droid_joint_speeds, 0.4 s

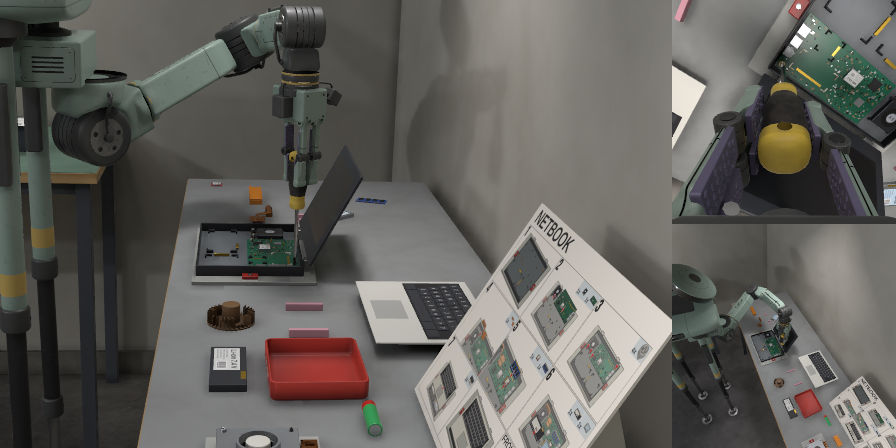R joints -38 113 71 112 -119 -98 64, 594 -171 189, 0 0 -100, -58 82 0, 31. Torso joints 599. Base. Camera 486 -1881 592, 10 96 -28, 99 -9 4

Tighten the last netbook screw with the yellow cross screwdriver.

[0.00, -0.01, -0.02, 0.02, 0.00, -0.02, -1.98, 0.82, -0.003, 0.000, 0.000, 0.000]
